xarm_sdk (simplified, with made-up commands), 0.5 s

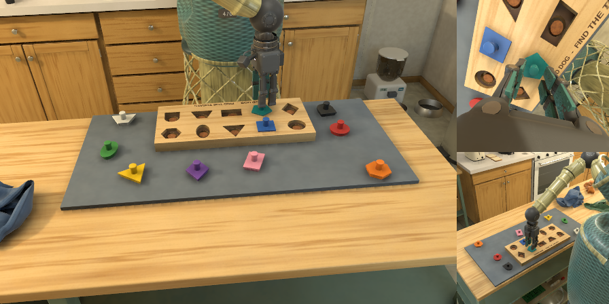R 514 109 88, 0 0 -100, -95 -32 0, 36. Base. Camera 1520 51 645, -80 -4 -60, -3 100 -2
arm.set_servo_cartesian([513.8, 109.1, 88.3, -179.9, 0.1, -71.5])
arm.set_gripper_position(274)
base.move(0.0, 0.0, 0.0)

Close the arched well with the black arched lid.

arm.set_servo_cartesian([484.9, 212.7, 119.3, -179.9, 0.0, -57.5])
arm.set_gripper_position(387)
base.move(0.1, 0.0, 0.0)
